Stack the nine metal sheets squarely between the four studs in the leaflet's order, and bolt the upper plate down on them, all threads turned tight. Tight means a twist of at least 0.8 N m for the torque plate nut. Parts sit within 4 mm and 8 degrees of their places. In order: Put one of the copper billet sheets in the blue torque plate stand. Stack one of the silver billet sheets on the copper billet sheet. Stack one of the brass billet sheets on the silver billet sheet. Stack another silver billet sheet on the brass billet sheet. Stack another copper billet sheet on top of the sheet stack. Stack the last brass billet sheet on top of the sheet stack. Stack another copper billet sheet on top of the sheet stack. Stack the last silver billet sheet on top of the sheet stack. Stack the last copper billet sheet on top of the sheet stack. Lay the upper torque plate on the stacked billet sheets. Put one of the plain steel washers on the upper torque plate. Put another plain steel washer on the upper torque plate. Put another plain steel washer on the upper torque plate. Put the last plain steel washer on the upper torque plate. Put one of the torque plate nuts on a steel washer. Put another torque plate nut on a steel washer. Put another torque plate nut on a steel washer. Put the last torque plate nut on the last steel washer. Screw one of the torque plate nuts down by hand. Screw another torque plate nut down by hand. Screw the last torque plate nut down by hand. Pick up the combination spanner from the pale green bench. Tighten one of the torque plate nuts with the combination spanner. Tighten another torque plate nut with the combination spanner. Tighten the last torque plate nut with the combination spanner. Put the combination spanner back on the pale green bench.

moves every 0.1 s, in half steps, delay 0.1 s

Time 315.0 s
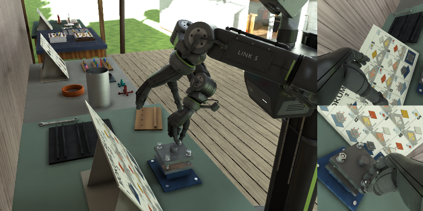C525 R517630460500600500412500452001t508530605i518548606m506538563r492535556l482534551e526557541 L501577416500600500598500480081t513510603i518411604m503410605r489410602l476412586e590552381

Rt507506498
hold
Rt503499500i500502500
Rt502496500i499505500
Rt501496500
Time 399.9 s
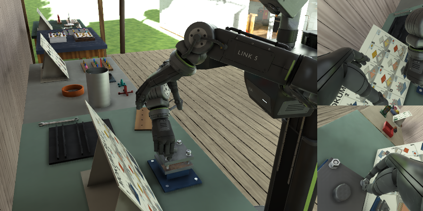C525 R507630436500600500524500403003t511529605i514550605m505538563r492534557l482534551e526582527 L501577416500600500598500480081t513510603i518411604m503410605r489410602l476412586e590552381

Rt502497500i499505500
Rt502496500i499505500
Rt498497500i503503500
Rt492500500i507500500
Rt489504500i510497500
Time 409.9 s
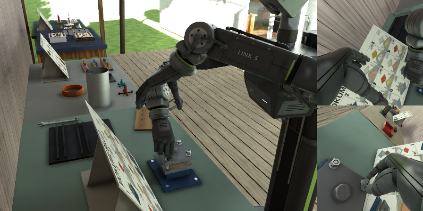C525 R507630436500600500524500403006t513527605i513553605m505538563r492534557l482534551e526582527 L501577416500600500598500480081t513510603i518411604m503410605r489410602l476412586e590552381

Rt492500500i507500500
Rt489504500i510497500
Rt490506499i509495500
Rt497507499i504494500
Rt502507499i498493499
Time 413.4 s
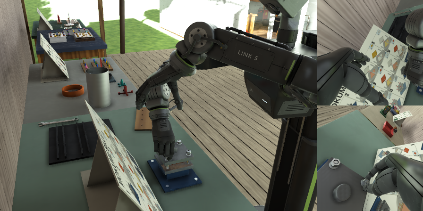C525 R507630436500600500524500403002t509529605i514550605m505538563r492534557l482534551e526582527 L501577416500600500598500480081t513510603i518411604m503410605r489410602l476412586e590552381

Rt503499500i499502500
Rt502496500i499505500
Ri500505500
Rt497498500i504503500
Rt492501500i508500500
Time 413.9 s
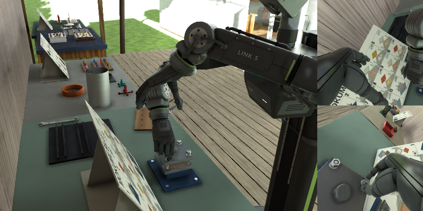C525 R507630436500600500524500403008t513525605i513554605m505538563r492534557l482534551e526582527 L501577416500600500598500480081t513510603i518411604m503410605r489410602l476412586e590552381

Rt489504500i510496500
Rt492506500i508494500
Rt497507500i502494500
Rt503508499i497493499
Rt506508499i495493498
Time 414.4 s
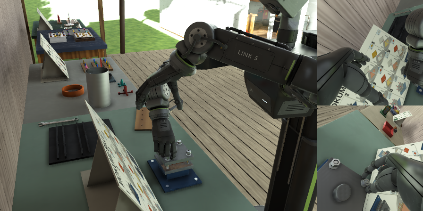C525 R507630436500600500524500403000t502531605i524549605m505538563r492534557l482534551e526582527 L501577416500600500598500480081t513510603i518411604m503410605r489410602l476412586e590552381

Rt507504500i497495499
Ri497496499
Ri497497499
Rt506503499
Rt507504499i497496498
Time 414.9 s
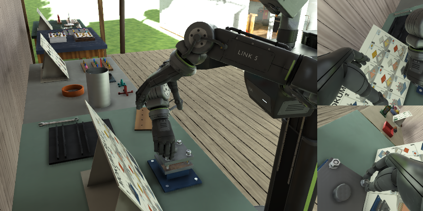C525 R507630436500600500524500403000t505532605i519548606m505538563r492534557l482534551e526582527 L501577416500600500598500480081t513510603i518411604m503410605r489410602l476412586e590552381

Rt508504498i497496498
Ri496496498
Rt507506498
hold
Rt503500500i498501500
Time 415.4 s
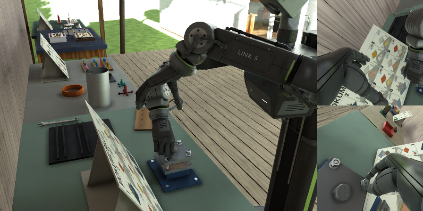C525 R507630436500600500524500403003t510529605i514550605m505538563r492534557l482534551e526582527 L501577416500600500598500480081t513510603i518411604m503410605r489410602l476412586e590552381

Rt503497500i499504500
Rt502496500i499505500
Rt499497500i502504500
Rt493500500i506501500
Rt490503500i510497500
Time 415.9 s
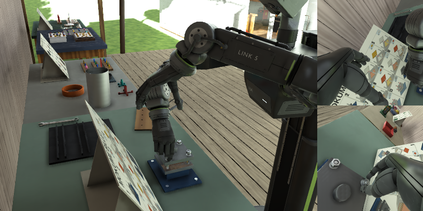C525 R507630436500600500524500403009t512525605i514555605m505538563r492534557l482534551e526582527 L501577416500600500598500480081t513510603i518411604m503410605r489410602l476412586e590552381

Rt490506500i510495500
Rt495506500i505494500
Rt501507499i499493499
Rt506508499i496492498
Rt506507499i495493498
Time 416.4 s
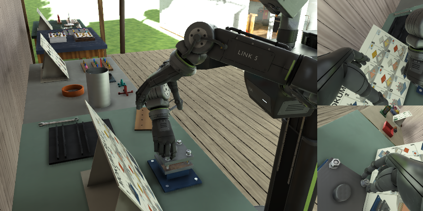C525 R507630436500600500524500403000t503533605i523547605m505538563r492534557l482534551e526582527 L501577416500600500598500480081t513510603i518411604m503410605r489410602l476412586e590552381

Rt506504500i497496499
Rt506503500i497497499
Rt507503500i497497499
Rt507503499i496497498
Rt507504499i496496498
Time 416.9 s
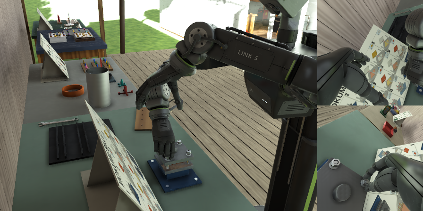C525 R507630436500600500524500403000t506532605i519548606m505538563r492534557l482534551e526582527 L501577416500600500598500480081t513510603i518411604m503410605r489410602l476412586e590552381

Rt507505498i496496498
Rt507506498i497495498
Rt507506498
Rt506507498
Rt503498500i499503500
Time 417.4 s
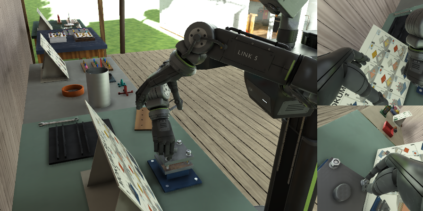C525 R507630436500600500524500403003t511529605i514550605m505538563r492534557l482534551e526582527 L501577416500600500598500480081t513510603i518411604m503410605r489410602l476412586e590552381

Rt502496500i499505500
Rt500496500i500505500
Rt495498500i504503500
Rt491502500i509499500
Rt489505500i510495500
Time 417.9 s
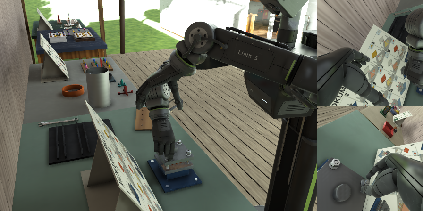C525 R507630436500600500524500403009t510525605i516555605m505538563r492534557l482534551e526582527 L501577416500600500598500480081t513510603i518411604m503410605r489410602l476412586e590552381

Rt493507500i507494500
Rt498507499i501494499
Rt504508499i497493499
Rt506507500i495493499
Rt507504500i497496499
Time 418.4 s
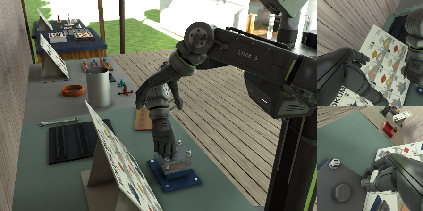C525 R507630436500600500524500403000t503533605i522547605m505538563r492534557l482534551e526582527 L501577416500600500598500480081t513510603i518411604m503410605r489410602l476412586e590552381

Ri497497499
hold
Rt507503499i497497498
Rt507504499i496496498
Rt508504498i496496498
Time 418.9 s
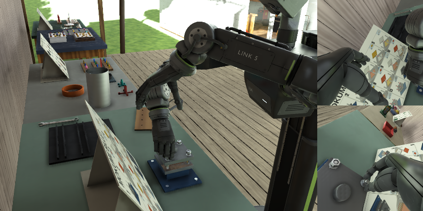C525 R507630436500600500524500403000t506531605i519549605m505538563r492534557l482534551e526582527 L501577416500600500598500480081t513510603i518411604m503410605r489410602l476412586e590552381

Ri496495498
Rt507506498
hold
Rt503500500i499502500
Rt502497500i499505500
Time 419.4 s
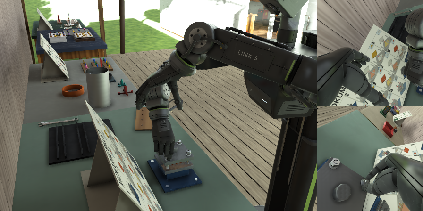C525 R507630436500600500524500403003t511529605i513550605m505538563r492534557l482534551e526582527 L501577416500600500598500480081t513510603i518411604m503410605r489410602l476412586e590552381

R503500503t502496500
Rt498497500i503503500
Rt492500500i507500500
Rt489504500i510497500
Rt490506499i509495500
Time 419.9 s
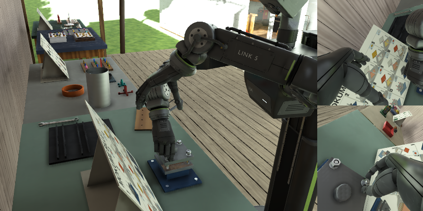C525 R507630436500600500524500403008t508525606i518554605m505538563r492534557l482534551e526582527 L501577416500600500598500480081t513510603i518411604m503410605r489410602l476412586e590552381

Rt497507499i504495500
Rt503507499i499494499
Rt506508500i495492499
Rt507505500i496494499
Ri497496499
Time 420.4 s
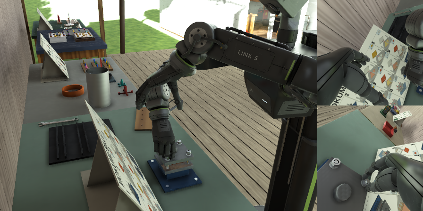C525 R507630436500600500524500403000t504533605i521547605m505538563r492534557l482534551e526582527 L501577416500600500598500480081t513510603i518411604m503410605r489410602l476412586e590552381

Ri497497498
Rt506504499
Rt507504499i497497498
Rt507504498i496496498
Rt508505498
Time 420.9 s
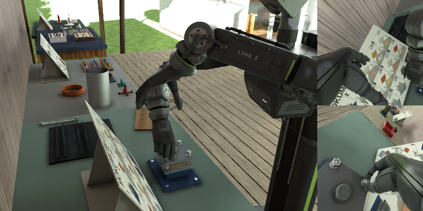C525 R507630436500600500524500403000t507531605i518549605m505538563r492534557l482534551e526582527 L501577416500600500598500480081t513510603i518411604m503410605r489410602l476412586e590552381

Ri496495498
Rt506507498
Rt503500500i498501500
Rt503498500i500504500
Rt502496500i499505500
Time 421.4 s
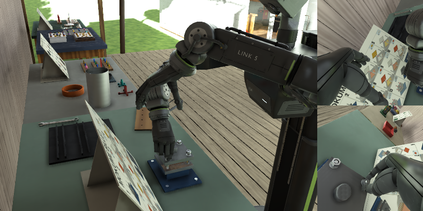C525 R507630436500600500524500403004t512528605i513551605m505538563r492534557l482534551e526582527 L501577416500600500598500480081t513510603i518411604m503410605r489410602l476412586e590552381

Rt499497500i501504500
Rt494499500i505502500
Rt490503500i509498500
Rt490505499i510495500
Rt494506499i506494500
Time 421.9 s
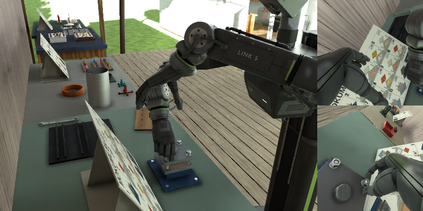C525 R507630436500600500524500403007t505526606i520554605m505538563r492534557l482534551e526582527 L501577416500600500598500480081t513510603i518411604m503410605r489410602l476412586e590552381

Rt500507500i501494500
Rt505508500i497493499
Rt506508499i495493498
Rt506504500i496496499
Rt506503500
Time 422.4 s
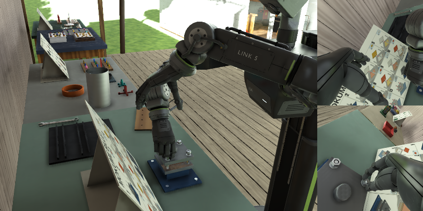C525 R507630436500600500524500403000t503533605i521547605m505538563r492534557l482534551e526582527 L501577416500600500598500480081t513510603i518411604m503410605r489410602l476412586e590552381

Rt507503500i498497499
Rt507504499i497497498
Rt507504498i496496498
Rt507505498i496496498
Rt508506498i497495498
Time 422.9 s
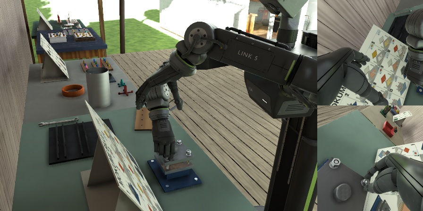C525 R507630436500600500524500403001t507530605i517549605m505538563r492534557l482534551e526582527 L501577416500600500598500480081t513510603i518411604m503410605r489410602l476412586e590552381

Ri498495498
hold
Rt503499500i499502500
Rt502496500i499505500
Rt501496500
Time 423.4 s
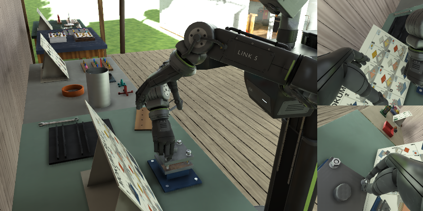C525 R507630436500600500524500403005t512528606i513551605m505538563r492534557l482534551e526582527 L501577416500600500598500480081t513510603i518411604m503410605r489410602l476412586e590552381

Rt496498500i503503500
Rt491501500i508500500
Rt489505500i510496500
Rt492506499i508494500
Rt498507499i503494500
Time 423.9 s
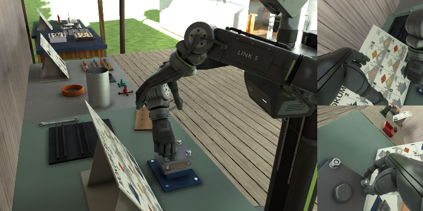C525 R507630436500600500524500403006t503527606i522552605m505538563r492534557l482534551e526582527 L501577416500600500598500480081t513510603i518411604m503410605r489410602l476412586e590552381

Rt504507499i498493499
Rt506507499i495493498
Rt506504500
Rt506503500i497497499
hold
